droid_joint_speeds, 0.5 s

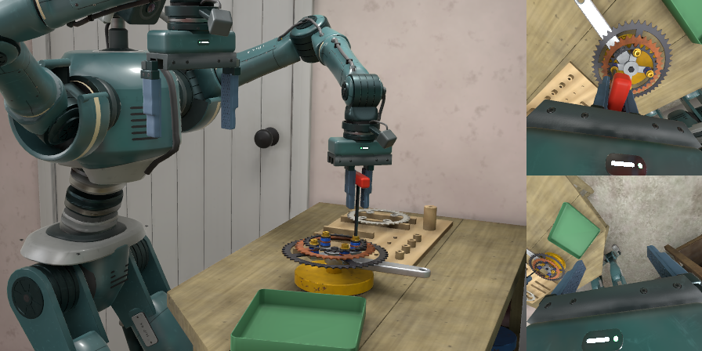R joints 145 58 -126 83 -64 106 -137, 435 -400 1205, 0 1 -100, -39 -92 0, 110. L joints 116 16 -123 82 120 -72 2, 510 79 1008, -1 0 -100, -78 -62 0, 18. Torso joints 405. Base. Camera 945 -1261 1339, -42 89 -20, 90 43 1

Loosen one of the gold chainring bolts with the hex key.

[0.00, 0.00, 0.00, 0.00, 0.00, 0.00, 0.00, 0.00, 0.04, -0.01, -0.06, 0.01, 0.06, 0.04, 1.77, 1.00, 0.000, 0.000, 0.000, 0.000]
